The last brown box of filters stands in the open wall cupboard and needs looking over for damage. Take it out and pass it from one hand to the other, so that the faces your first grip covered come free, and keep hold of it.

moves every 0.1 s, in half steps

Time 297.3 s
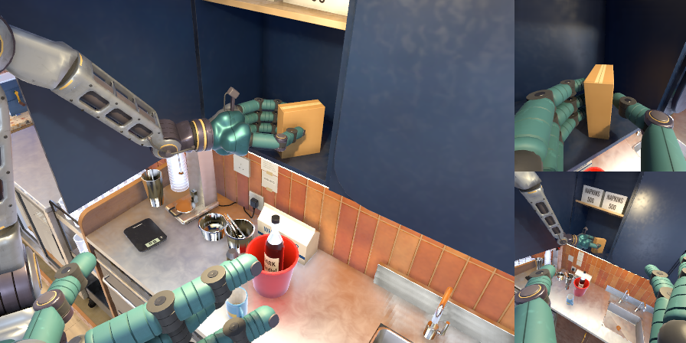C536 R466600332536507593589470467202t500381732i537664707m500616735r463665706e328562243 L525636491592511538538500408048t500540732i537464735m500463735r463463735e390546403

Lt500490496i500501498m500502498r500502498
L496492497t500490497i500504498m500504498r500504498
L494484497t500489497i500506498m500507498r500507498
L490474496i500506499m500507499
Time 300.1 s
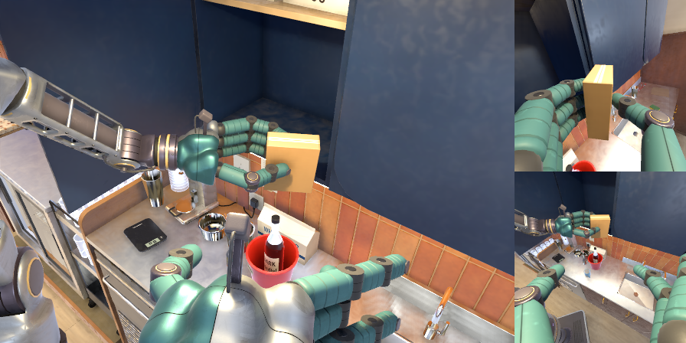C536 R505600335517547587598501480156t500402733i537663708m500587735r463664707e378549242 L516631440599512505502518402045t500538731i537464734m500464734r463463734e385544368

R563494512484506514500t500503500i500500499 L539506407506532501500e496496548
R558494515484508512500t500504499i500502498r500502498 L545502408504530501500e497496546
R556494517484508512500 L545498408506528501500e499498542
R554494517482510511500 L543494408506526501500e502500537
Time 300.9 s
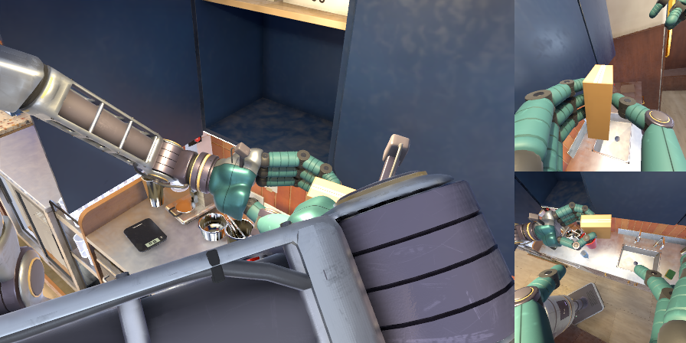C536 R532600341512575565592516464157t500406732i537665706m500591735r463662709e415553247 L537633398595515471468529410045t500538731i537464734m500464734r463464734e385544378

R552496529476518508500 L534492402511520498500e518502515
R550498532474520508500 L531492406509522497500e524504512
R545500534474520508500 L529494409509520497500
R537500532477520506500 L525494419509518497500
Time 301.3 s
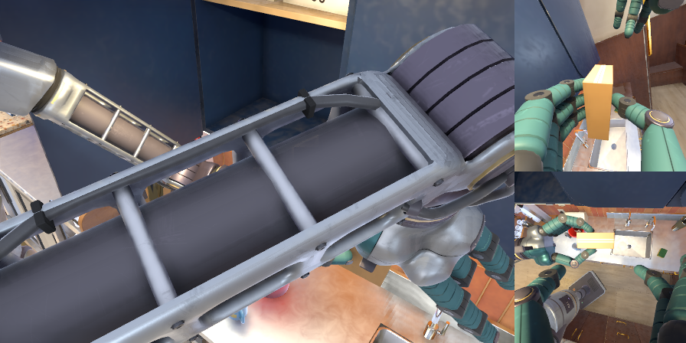C536 R544601347514587548583516447157t500406732i537665706m500591735r463662709e433557260 L545632378590516459456536418045t500538731i537464734m500464734r463464734e389544379

R530502527479518503500 L519494430507516497500
R521500520484512501500 L513494445505514497500
R512498514488508500500 L506494461503510496500
R503498507494504497500 L501492478
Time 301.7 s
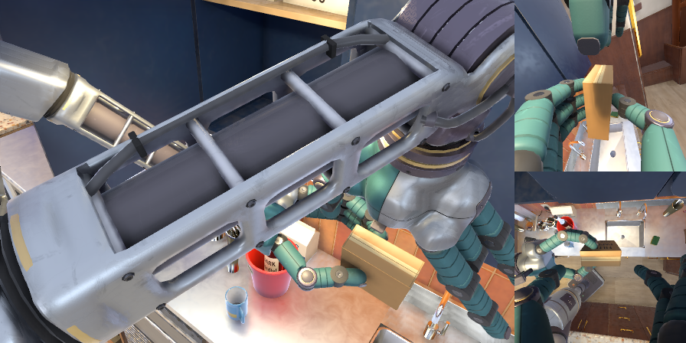C536 R549602351515592536578512438157t500406732i537665706m500591735r463662709e442560272 L548632367586515452450539423045t500538731i537464734m500464734r463464734e394545377

hold
hold
hold
R496496499500500500500
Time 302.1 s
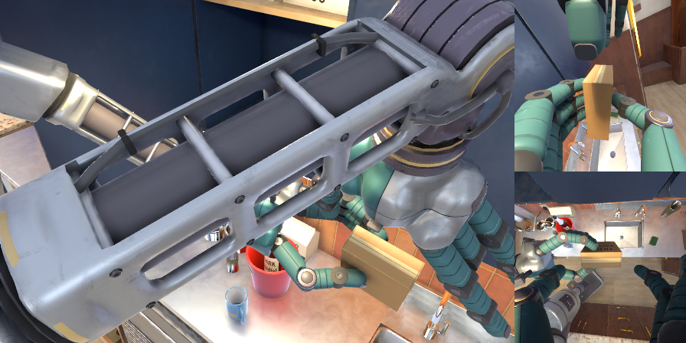C536 R549602351516592536578511438157t500406732i537665706m500591735r463662709e441559272 L548632367586515452450539423045t500538731i537464734m500464734r463464734e394545377

L498498500
R499508504t500502500m500499500r500502498
R501524508t500504501i500497502m500494501r500501499
R502540512502500498500t500502500i500500501m500498500r500502498
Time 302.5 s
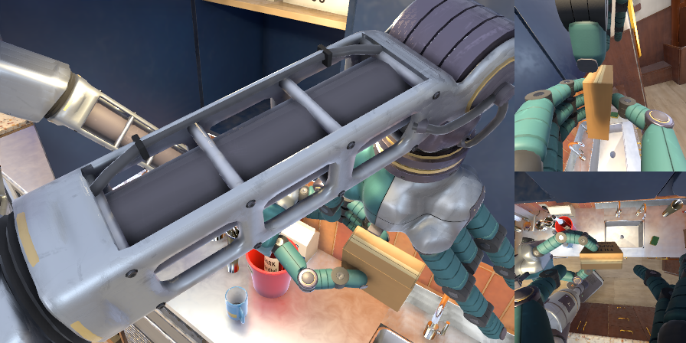C536 R550606352516592536578511438152t500408732i537663708m500588735r463661710e442560272 L548632367586515452450539423045t500538731i537464734m500464734r463464734e395545377

R505554519503498496500t500504500m500496500r500503497
R508564524m500496500
R510568526t500503500m500496500
R509556522t500503500m500496500
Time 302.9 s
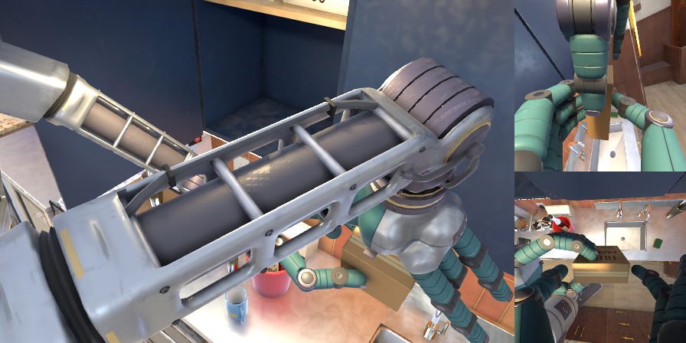C536 R553620358516592537579511439145t500411732i537664707m500584735r463660711e443560271 L548632367586515452450539423045t500538731i537464734m500464734r463464734e395545377

R504536515t500503500m500497500
R499518506t500503500
Rt500499500
Rt500503500i500497503m500493500r500502498
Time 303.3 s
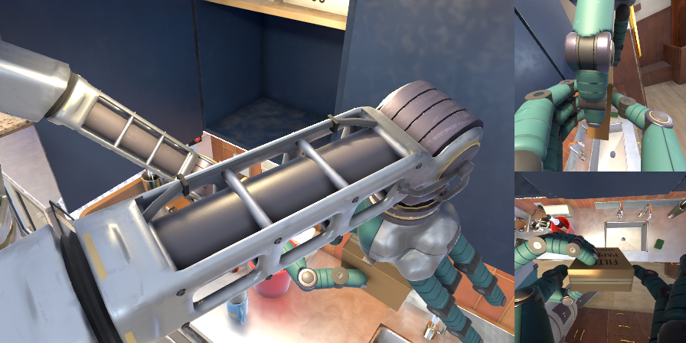C536 R553624359516592537578510439141t500413732i537664707m500582735r463660711e443561272 L548632367586515452450539423045t500538731i537464734m500464734r463464734e395545377

Rt500502500i500500499m500499500r500504496
Rt500507500i500500499m500495500
Rt500512500m500492500
Rm500489500
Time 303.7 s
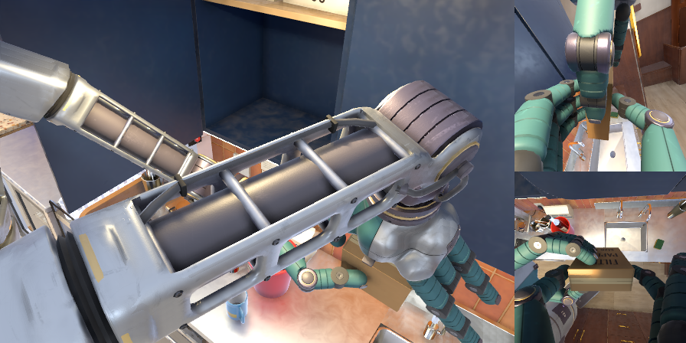C536 R553624359517591537578510439124t500421732i537657713m500574735r463659712e443561272 L548632367586515452450539423045t500538731i537464734m500464734r463464734e395545377

Rt500508500m500489500
Rt500506500m500501500
Rt500506500
Rt500497500i500506494m500494499r500505496
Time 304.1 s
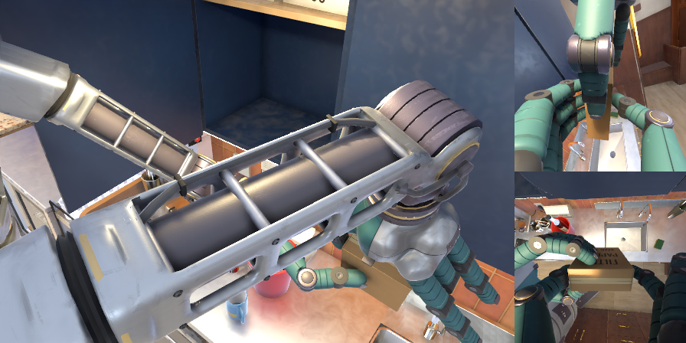C536 R553624359517591537578510439118t500428732i537657713m500574735r463659711e443561271 L548632367586515452450539423045t500538731i537464734m500464734r463464734e395545377

Rt500501500i500502498m500483499r500500499
Rt500506500i500497502m500475498r500494505
Rt500510500i500493505m500478499r500490508
Rt500514500i500493505m500477498r500490508
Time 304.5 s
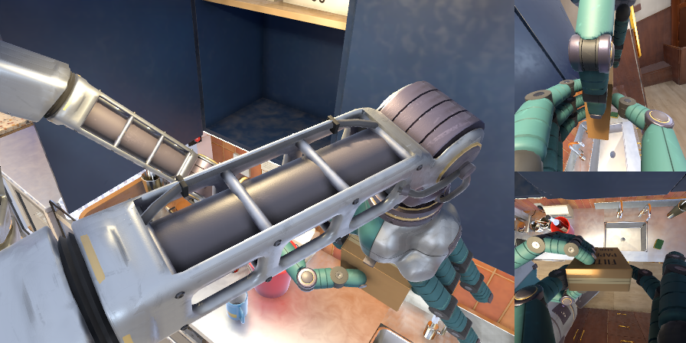C536 R554624359517591537578510439114t500426732i537645722m500568735r463653716e443561271 L548632367586515452450539423045t500538731i537464734m500464734r463464734e395545377

Ri500497502r500490508
Ri500500499m500477498r500489507
Rt500514499i500502499r500491506
Ri500503498r500493504
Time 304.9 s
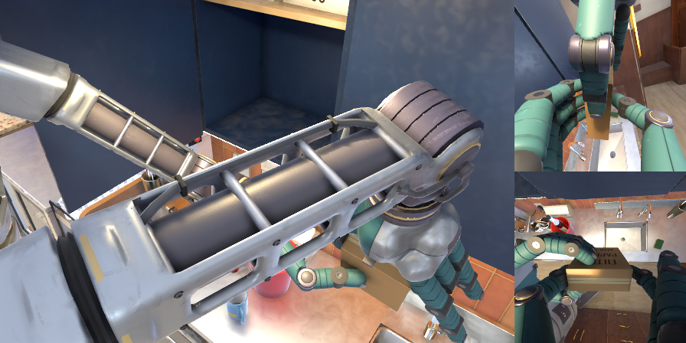C536 R554624359517591537578510439114t500426732i537638727m500569735r463641725e443561271 L548632367586515452450539423045t500538731i537464734m500464734r463464734e395545377

Rr500493504 Lt500495499i500503499m500503499r500503500
Lt500499500i500501500m500501500r500501500
Rr500494503 Lt500501500i500499500m500499500r500499500
R494496501 Lt500502500i500498500m500498500r500498500
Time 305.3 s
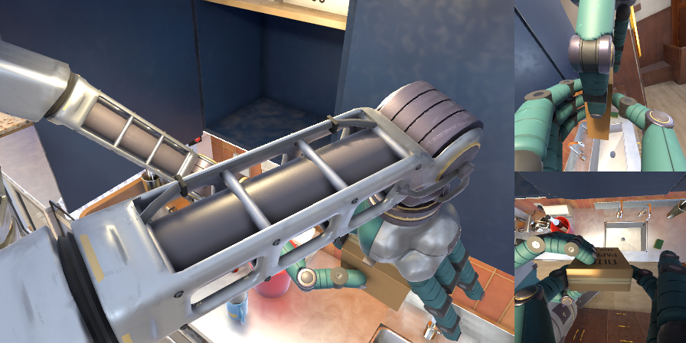C536 R554625359517592537578510439114t500427732i537638727m500569735r463633729e443561271 L548632367586515452450539423048t500539731i537463734m500463734r463462734e395545377

Rr500495502 Lt500502500i500497500m500497500r500497500
Rr500495502 Lt500502500i500497500m500497500r500497500
Lt500507500i500494500m500494500r500495500
Rr500495502
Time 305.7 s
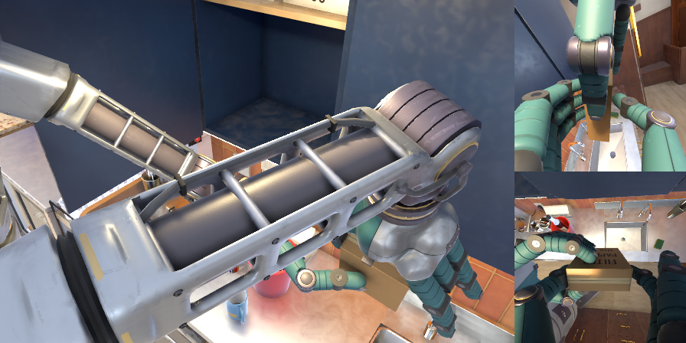C536 R553625359517592537578510439114t500426732i537638727m500569735r463628731e443561272 L548632367586515452450539423058t500544731i537458734m500458734r463458734e395545377

Li500496500m500496500r500497500
Lr500498500
L487494504t500504500i500496500m500496500r500496500
L471492514
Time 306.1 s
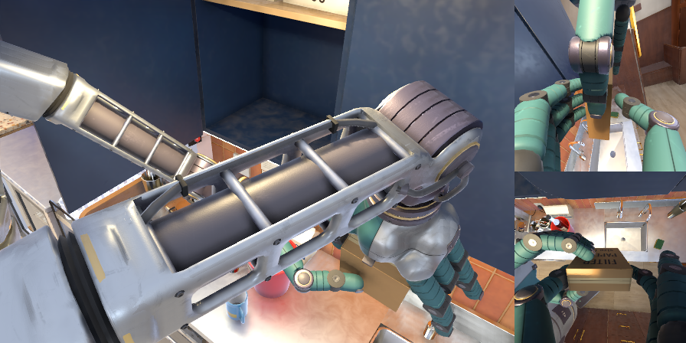C536 R553625359516592537578511439114t500426732i537638727m500569735r463625732e443561272 L547632368586515452450539423066t500548731i537454734m500454734r463454734e394545377

L450488524t500506500i500494500m500495500r500494500e473494506
L430482535m500496500e460494496
L414480543500502500500t500505500i500495500m500495500r500495500e455494489
L408480546t500505500i500496500m500496500r500496500e461496478
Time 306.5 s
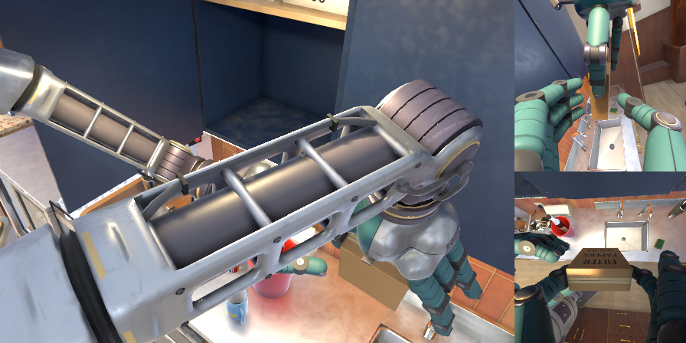C536 R553624360516592537578511439114t500426732i537638727m500569735r463625732e443561272 L531629377587516453450539422077t500554731i537448734m500449734r463449734e383543375

L410482546t500506500i500495500m500495500r500495500e472498475
L414484547i500495500m500495500r500495500e479500480
L424486543t500505500i500495500m500495500r500495500e487500492
L440488533t500505500i500495500m500495500r500495500e493500503
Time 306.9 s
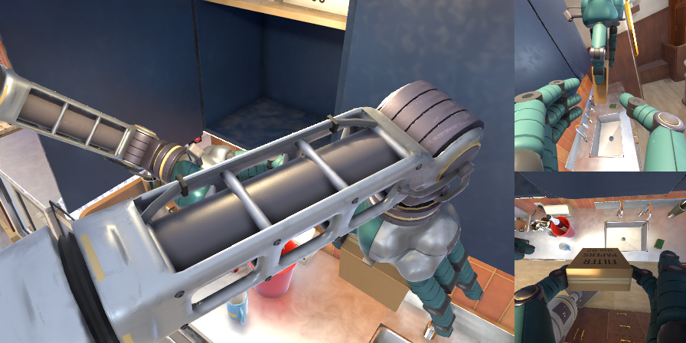C536 R553624359516592537578511439114t500426732i537638727m500569735r463625732e444561272 L513626386587516453451539422088t500559731i537443734m500443734r463443734e376544364

L462490522e500498512
L482494509
hold
hold
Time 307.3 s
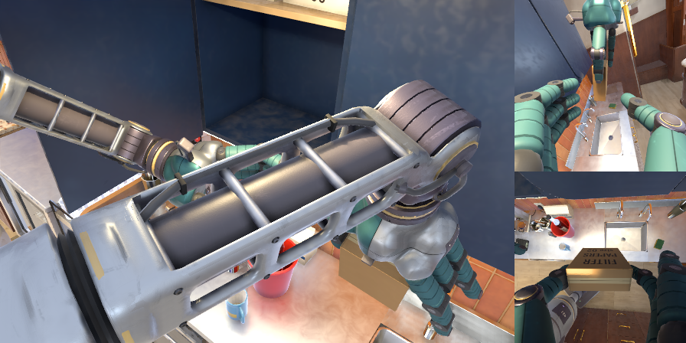C536 R553625360516592537578510439114t500426732i537638727m500569735r463625732e443561272 L510625389586515452450539423093t500562731i537440734m500441734r463440734e375544364

hold
hold
hold
hold
hold
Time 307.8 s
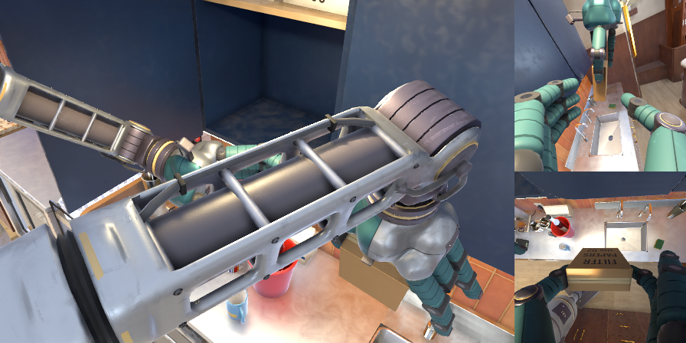C536 R553625359517592537578510439114t500426732i537638727m500569735r463625732e443561272 L510625389586515452450539423093t500562731i537440734m500441734r463440734e375544364

hold
hold
hold
hold
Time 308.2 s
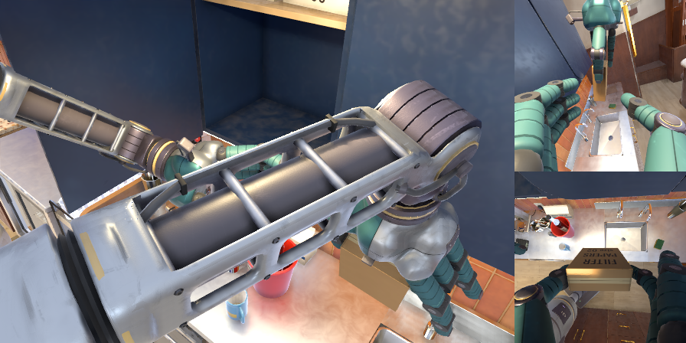C536 R553625359516592537578510439114t500426732i537638727m500569735r463625732e443561272 L510625389586515452450539423093t500562731i537440734m500441734r463440734e375544364

hold
hold
